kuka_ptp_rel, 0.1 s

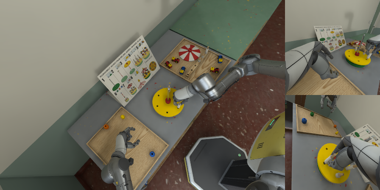R joints 34 34 -60 126 25 -72 36, 502 -4 117, 3 4 -100, 68 73 5, 4, tips 16 36 134, 17 63 135, 7 48 68, -11 46 61. L joints 19 70 -26 106 115 -41 -8, 568 313 173, -15 -64 -75, -89 41 -18, 31, tips 13 -18 134, 17 -84 135, 7 -47 80, -11 -44 71. Torso joints 821. Base. Camera 340 355 1013, 38 -27 -89, -75 -65 -13

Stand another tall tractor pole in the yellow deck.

R: PTP_REL {A1 -0.14, A2 -0.10, A3 0.30, A4 -0.43, A5 0.46, A6 0.23, A7 0.27}
R: GRIP(0.0)
L: GRIP(31.5)
